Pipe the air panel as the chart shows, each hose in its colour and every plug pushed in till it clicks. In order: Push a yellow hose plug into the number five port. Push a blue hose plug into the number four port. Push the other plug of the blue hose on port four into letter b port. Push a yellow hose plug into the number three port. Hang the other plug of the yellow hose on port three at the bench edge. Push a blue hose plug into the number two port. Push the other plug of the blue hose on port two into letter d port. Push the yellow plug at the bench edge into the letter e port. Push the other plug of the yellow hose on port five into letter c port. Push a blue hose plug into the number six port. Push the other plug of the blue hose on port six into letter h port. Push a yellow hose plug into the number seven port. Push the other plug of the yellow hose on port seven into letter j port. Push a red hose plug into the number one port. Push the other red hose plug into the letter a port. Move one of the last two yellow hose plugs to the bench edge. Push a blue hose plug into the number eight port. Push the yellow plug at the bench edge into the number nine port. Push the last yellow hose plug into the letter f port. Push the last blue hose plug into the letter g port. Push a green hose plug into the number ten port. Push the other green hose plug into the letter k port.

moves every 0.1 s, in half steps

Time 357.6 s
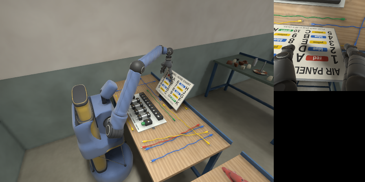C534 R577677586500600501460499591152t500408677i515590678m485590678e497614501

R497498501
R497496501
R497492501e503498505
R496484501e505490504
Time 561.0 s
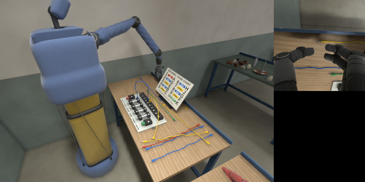C534 R565726657501600497539497408029t500473658i515525660m485525660e491553660

R498498497
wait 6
R499496498
hold
hold
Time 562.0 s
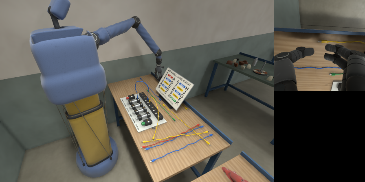C534 R565726657501600497539496408029t500473658i515525660m485525660e491553660

hold
R500512500
R501528502500498500500e530530477
R503544500500496500500e542536466
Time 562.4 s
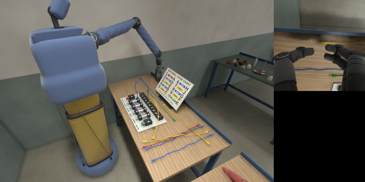C534 R565729657501600496540496408029t500474658i515525660m485525660e493555659

R502552503502494499500e544544465
R503558500502494499500
R500554500500494500500
R499542498500496500500
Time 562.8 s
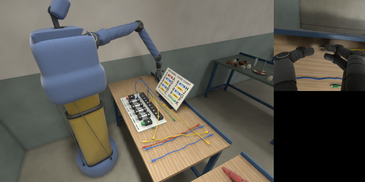C534 R566742658501600497544497410029t500473658i515525660m485525660e499562653

R498528497
R496514498
R498508497
hold
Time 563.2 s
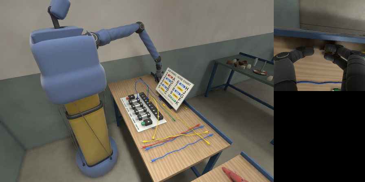C534 R566746658501600497544497410029t500473658i515525660m485525660e501565652

hold
hold
R499500498
R499502498
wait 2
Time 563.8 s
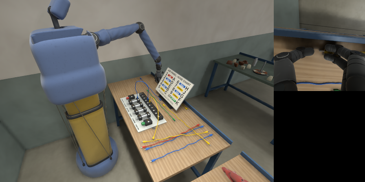C534 R566746658501600497544496410029t500473658i515525660m485524659e502566651

R493500498m500501501
R487498500
R480498500
R474498499
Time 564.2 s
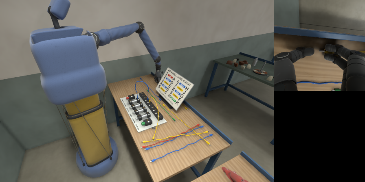C534 R564746658501600497544496410029t500474659i515525660m485525660e501565652

R470498497i500500501
R469498498
R467498500
R468498501m500500501
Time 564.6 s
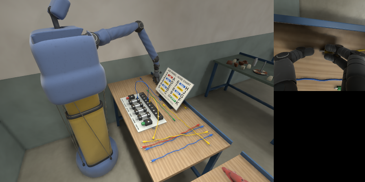C534 R558746658501600497544497410029t500474659i515525660m485525660e499563654

R470500500
R473498498
R483488498
R493474498
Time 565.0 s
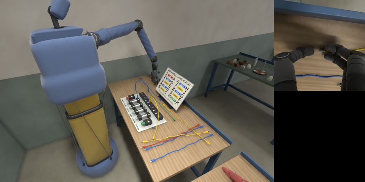C534 R553746658501600497544497410029t500474659i515525661m485525661e498560655

R499458498
R500450497i500500499m500500499
R498464497
hold
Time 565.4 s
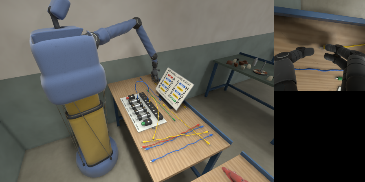C534 R553738659502600497544497410029t500474659i515525660m485525660e494554658

R499498496
hold
hold
hold
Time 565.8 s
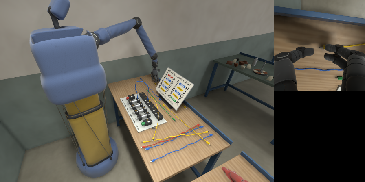C534 R553738659501600497544497410029t500474659i515525660m485525660e494555658

R499482496500494500500
R501468492500484500500
R503464488501464502500
R505470486501444502500
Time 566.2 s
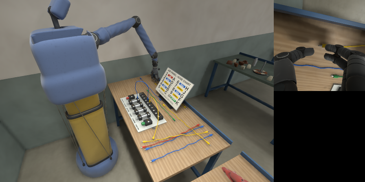C534 R554734658501600497551497414029t500474659i515525660m485525660e491552659

R508474481500428503500e486518518
R509476478500416503500
R509478476501412504500
R509480476501412504500e504516499
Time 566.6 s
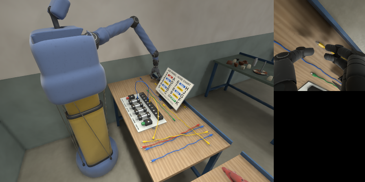C534 R555729655501600498588498453029t500474659i515525660m485525660e487553664

R511482472502414503500e513510490
R510486473502414503500e513512490
R512488469501422502500e519512486
R511490472501436502500e530500473
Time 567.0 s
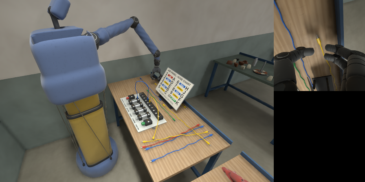C534 R558726649500600500598500519029t500474659i515525660m485525660e487554664

R511496472501458502500e536498465
R510506473500478500500
R507504480500490500500
R503500490
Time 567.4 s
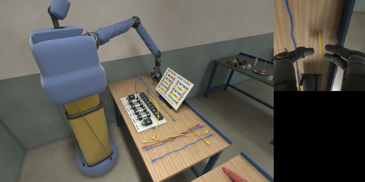C534 R560727644500600500592500540029t500474659i515525660m485525660e491553660

hold
hold
hold
hold
hold
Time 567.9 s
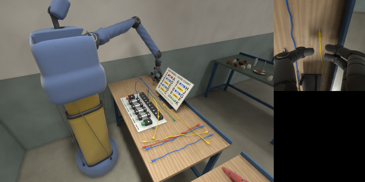C534 R560727644500600500592500540029t500474659i515525660m485525660e492553660

R496510505
R494526515
R491542522500496500500
R490550523499494498500
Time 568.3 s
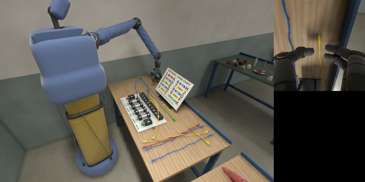C534 R559734647499600500591500541029t500474659i515525660m485525660e493556658

R490556517499494498500
R493558510500494500500
R495546504
R497530500
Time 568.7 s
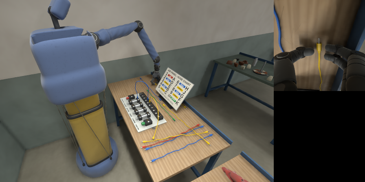C534 R558745650499600500590501544029t500474659i515525660m485525660e498563655

R499516498
R498508497
R499502498
hold
hold
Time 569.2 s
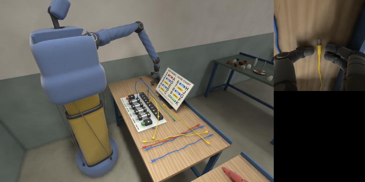C534 R558747650500600500590500544029t500474658i515525660m485525660e499565654

hold
R500500497
R500502497
R499502496
Ri500500501
Rm500500501
hold
Rt500504501i500497501m500497501
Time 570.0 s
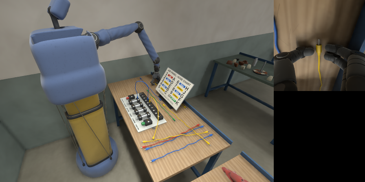C534 R558747650500600500590500544029t500474658i515525659m485525660e500565653

Ri500496501m500496501
Rt500504500i500496500m500495500
Rt500503500i500495500m500495500
Rt500503500i500495500m500495500
